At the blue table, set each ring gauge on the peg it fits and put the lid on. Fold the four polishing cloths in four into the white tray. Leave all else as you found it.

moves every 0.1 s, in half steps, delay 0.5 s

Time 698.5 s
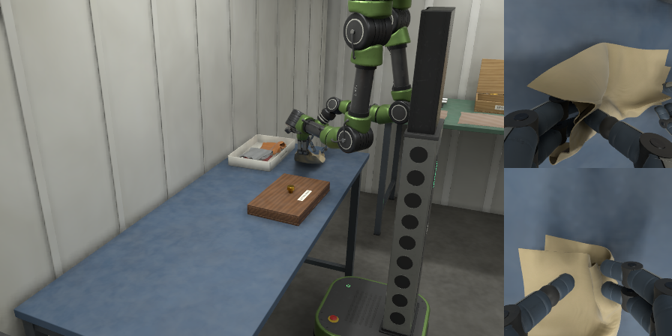C522 R578701788500600500597500476024t500478646i512520646m488519646e657635724 L557689751514594532538466586000t500504642i512493646m488493645e589638646

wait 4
Rt500502499m500499500
R504498498t500507498i500496499m500496499
Rt500501499i500500501m500499500
R506498498t500506498i500496499m500496499
R506500498t500501501i500498501m500498501
R506500496t500502501i500496500m500497500
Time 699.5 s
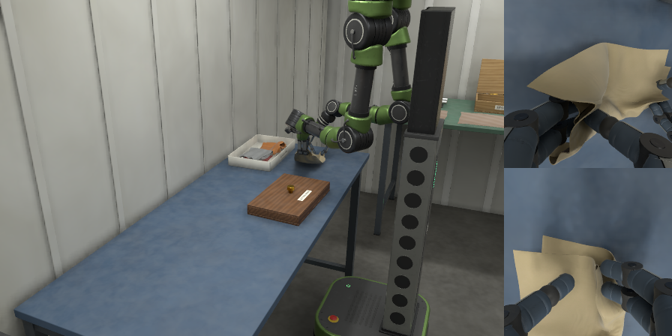C522 R578703787499600500597500476024t500479646i512520646m488519646e657635725 L557689751514594532538466586000t500504642i512493646m488493645e589638646

Rt500501502i500496501m500497501
R506498498t500503501i500495500m500496500
R506498498t500504500i500495500m500496500
Rt500504498i500496499m500497499
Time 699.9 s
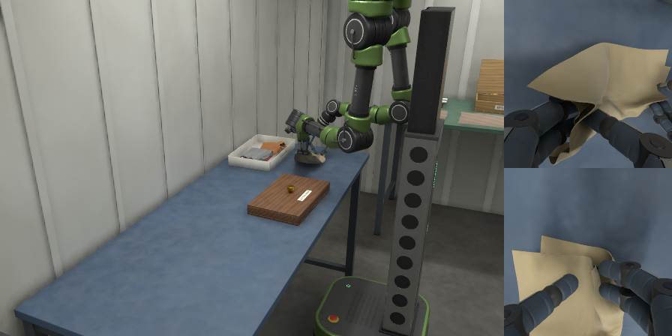C522 R578703787499600500597500476017t500483644i512518646m488517646e657635724 L557689751514594532538466586000t500504642i512493646m488493645e589638646

R506500498t500511495i500492497m500492497
Rt500504500i500495500m500496500
Rt500501502i500497501
Rt500499503i500498502m500499502
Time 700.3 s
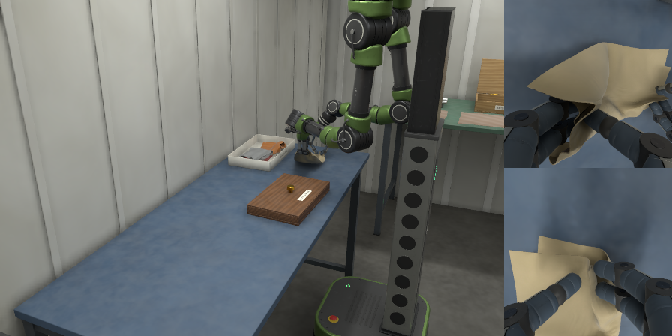C522 R579703787499600500597500476010t500486646i512513647m488513647e658635724 L557689751514594532538466586000t500504642i512493646m488493645e589638646

R502498498t500502501i500496500m500497501
Rt500505500i500495500m500496500
Rt500505500i500494500m500494500
Rt500506499m500494499
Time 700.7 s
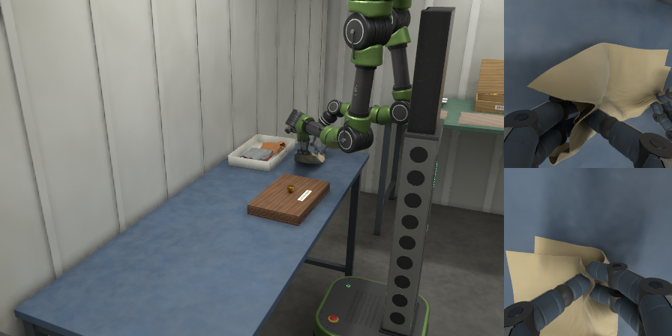C522 R579703787499600500597500476000t500493644i512507646m488508645e658635723 L557689751514594532538466586000t500504642i512493646m488493645e589638646

Rt500508496i500492496m500494497
R508498498500500496500t500518491i500485493m500487494
R516498495500500492500t500525486i500480489m500481490
R520498495498500488500
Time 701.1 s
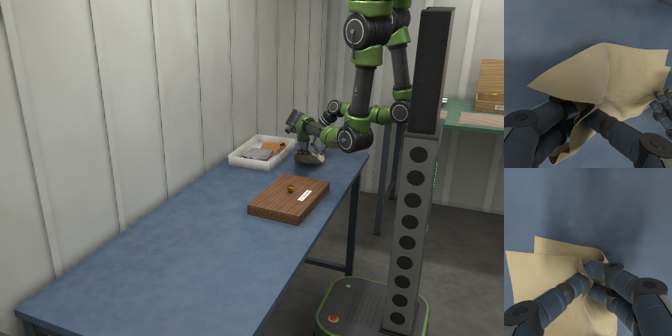C522 R580703787499600500597500476000t500492646i512506648m488506647e658635723 L557689751514594532538466586000t500504642i512493646m488493645e589638646

R522498493498500488500t500524486
R522498495498500488500i500480490
R522498493498500488500
R522498493498500488500
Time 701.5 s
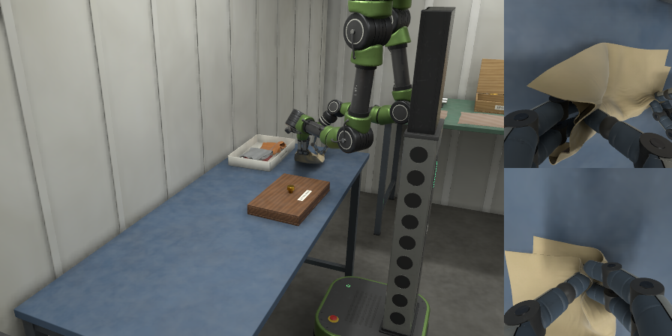C522 R580703787501600500597499476000t500493646i512505648m488504647e658635723 L557689751514594532538466586000t500504642i512493646m488493645e589638646

R522498493498500488500
R522498493498500488500
R520498493498500488500
hold
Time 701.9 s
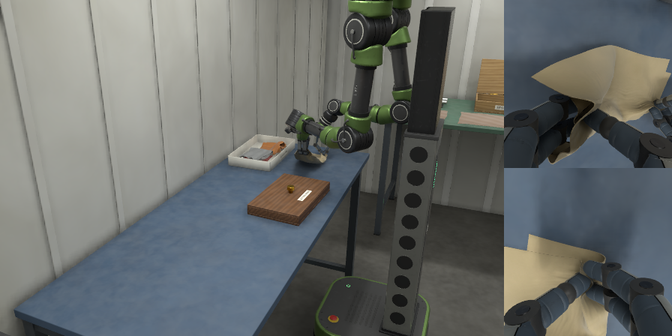C522 R584703786508600498597492477000t500494646i512504648m488504647e658635723 L557689751514594532538466586000t500504642i512493646m488493645e589638646

hold
hold
hold
hold
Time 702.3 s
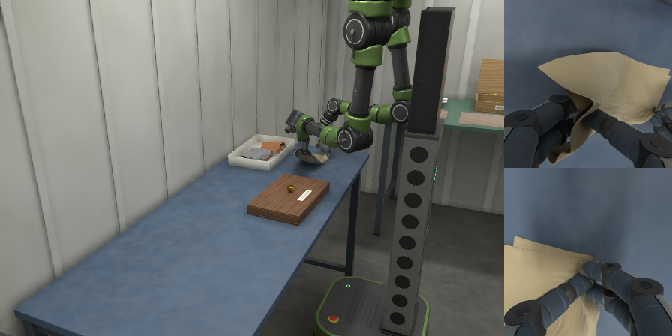C522 R587703785515599497596485477000t500494646i512504648m488504647e658635723 L557689751514594532538466586000t500504642i512493646m488493645e589638646

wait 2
R504500498i500481490
R506500498500500498500t500519490i500485492m500486493
R508500498t500505496i500498497m500498497
R506500498498500496500t500500499i500502499m500502499
R506500498t500491499i500510499m500511500
R506500498t500495500i500505499m500505500
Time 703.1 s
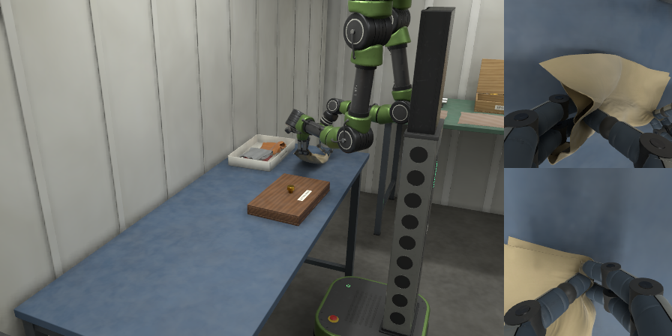C522 R588703785517598496596482477000t500494646i512504648m488504647e658635724 L557689751514594532538466586000t500504642i512493646m488493645e589638646

R508500498500500498500t500489500i500511499m500511500
R508498496500500496500t500496500i500505500m500504500
R508498496t500494500i500507500m500506500
R508498498500500496500t500496500i500504501m500504500
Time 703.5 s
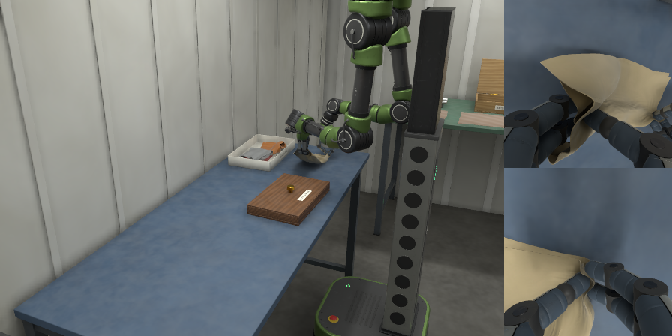C522 R589703784519598496595481477000t500493645i512506647m488506646e658635724 L557689751514594532538466586000t500504642i512493646m488493645e589638646

R510498498500500496500
R512496496498500494500
R514494496498500492500i500501500
R516492495498500490500
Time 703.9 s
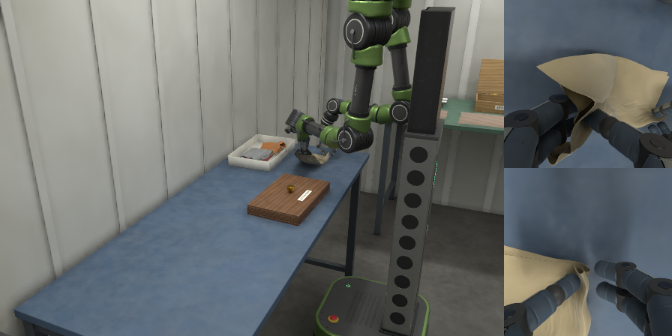C522 R590703784520598495595479477014t500484645i512515646m488515646e658635724 L557689751514594532538466586000t500504642i512493646m488493645e589638646

R518488497498500490500
R516482501500500492500
R516474507500502496500
R514466512
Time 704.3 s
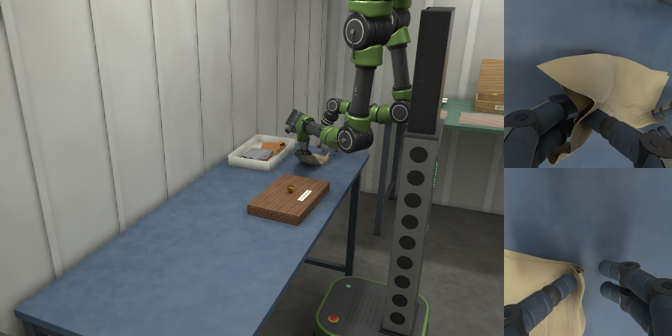C522 R592703784523597494594476477021t500480645i512518647m488518646e658635724 L557689751514594532538466586000t500504642i512493646m488493645e589638646

R513458516500504502500
R511454520500506502500
R509452522500506502500
R509454522500506502500
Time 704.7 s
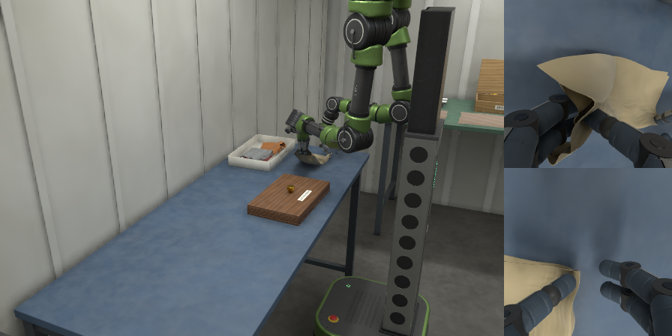C522 R595701784528596493593471477022t500480645i512519647m488519646e657635724 L557689751514594532538466586000t500504642i512493646m488493645e589638646

R506468514
R504482506
hold
hold
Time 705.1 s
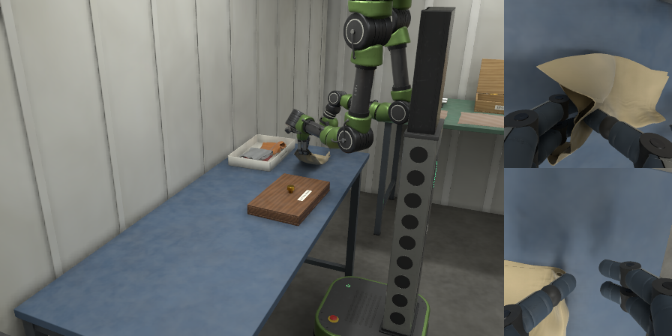C522 R597694787527596493593472475022t500480645i512519647m488519646e656635723 L557689751514594532538466586000t500504642i512493646m488493645e589638646

hold
R505492518502504504500
R509486536504508510500
R512480550506510514500
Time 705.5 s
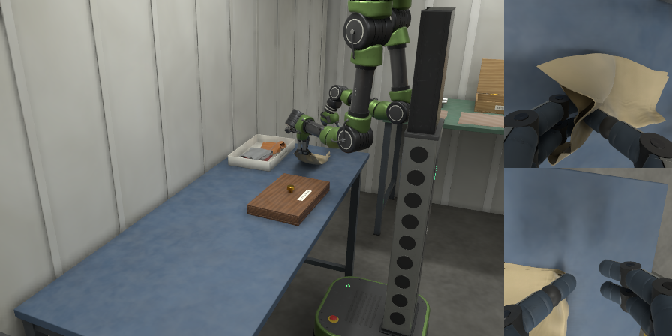C522 R597689789526596492592473473022t500480645i512519647m488519646e655635723 L557689751514594532538466586000t500504642i512493646m488493645e589638646

R512480552504510514500
R512478554504510514500
R510480550504510512500
R507486534504508508500
R505492516
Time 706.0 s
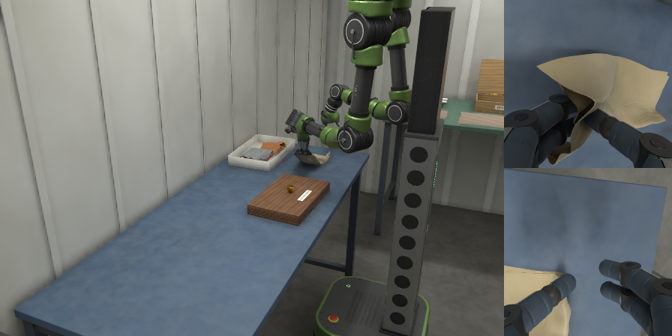C522 R598688792524597493592475471022t500480645i512519647m488519646e654635723 L557689751514594532538466586000t500504642i512493646m488493645e589638646

hold
hold
hold
hold
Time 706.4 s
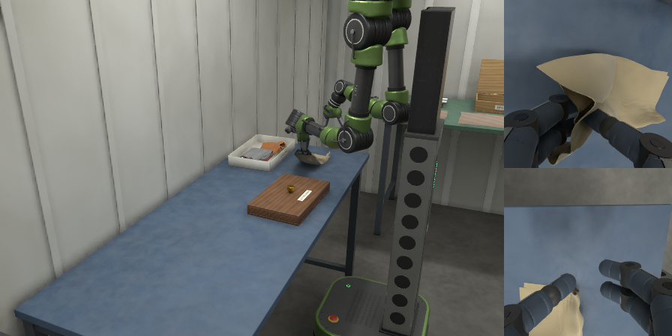C522 R599685801515599494592483465022t500480645i512519647m488519646e649636724 L557689751514594532538466586000t500504642i512493646m488493645e589638646

hold
R506492504500502502500 L506478510494500502500
R510484512502504504500 L511456520488500504500
R515476516502506506500 L513438530484500507500
R517474517502508506500 L515436529482500509500
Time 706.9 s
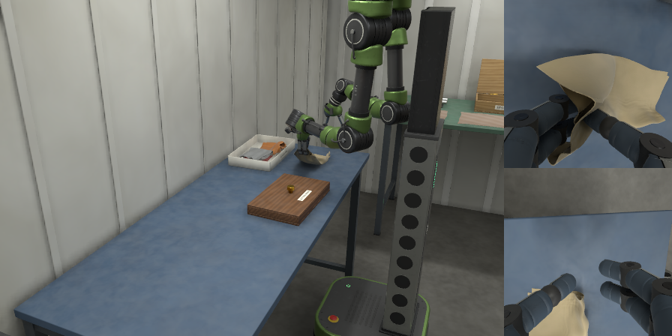C522 R600684803514599495592485463022t500480645i512519647m488519646e648636724 L557689751514594532538466586000t500504642i512493646m488493645e589638646

R517474517502508506500 L515436529482500509500
R517474517502508506500 L515436529482500507500
R517474517504506504500 L513436530482500507500
R515474518504506504500 L513434528482500507500
R515474518504506504500 L511434526486502506500
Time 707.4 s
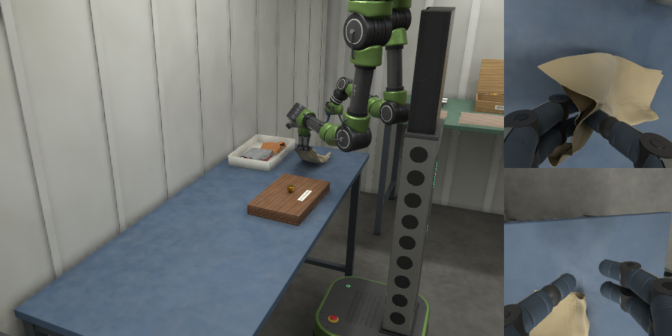C522 R601682805512599495591487461022t500480645i512519647m488519646e648636724 L558683754512596526539471587000t500504642i512493646m488493645e588638649

R515476516502508506500 L511434522488502504500
R517476515502508506500 L509432520490500504500
R515474516502508504500 L509432518490500504500
R515474516502506504500 L507430518490500504500
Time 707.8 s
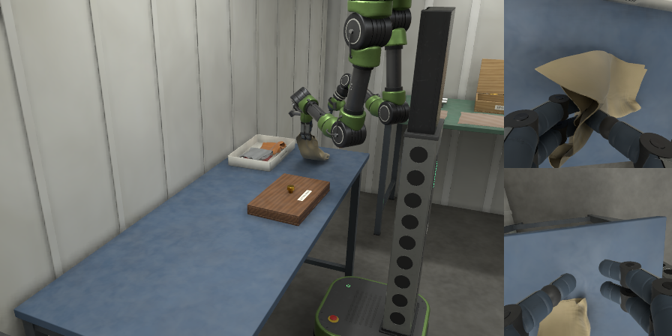C522 R604677808508600496590491457022t500480645i512519647m488519646e646636724 L560673759507598516540482590000t500504642i512493646m488493645e585637657

R515474516502506504500 L505432516490500504500
R515476516502508506500 L500432512490500504500
R517474515502508506500 L494434506492498504500
R517476515502508504500 L486436496494496502500
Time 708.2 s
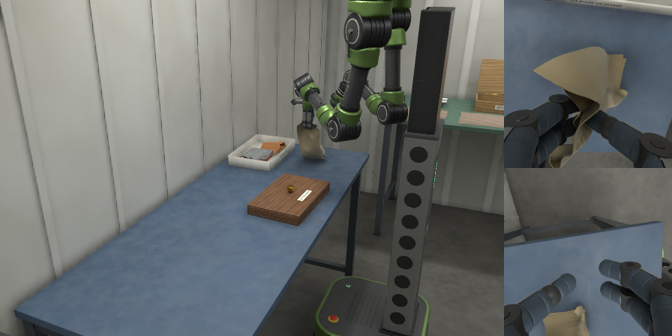C522 R606673812505600497588494453022t500480645i512519647m488519646e644637725 L562661764504600508541491591000t500504642i512493646m488493645e582634667

R516476513504506504500t500498500i500502500m500502500 L480440489498494500500
R514478512502506502500 L471442481500494500500
R514478510502506502500t500497500i500503500m500503500 L465444477500492500500
R514478510500506500500 L463448473500492500500
